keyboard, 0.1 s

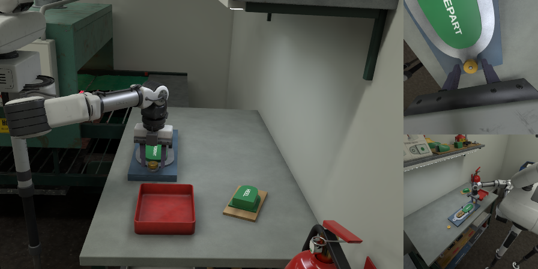R -120 557 1113, -1 100 0, 100 1 -2, 49. Base. Camera 607, 2 38 93, 100 -5 0

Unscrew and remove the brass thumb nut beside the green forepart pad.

-
